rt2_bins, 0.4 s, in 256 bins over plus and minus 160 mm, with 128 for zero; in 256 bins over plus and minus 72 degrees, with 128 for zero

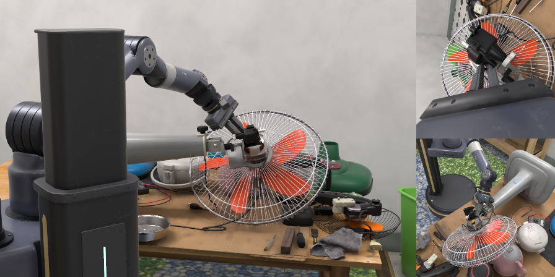R 309 -733 286, -24 -65 -72, -22 76 -61, 12. Camera -1120 416 683, 79 -57 -22, -58 -82 1

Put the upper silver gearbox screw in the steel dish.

0 128 128 128 128 128 128 254
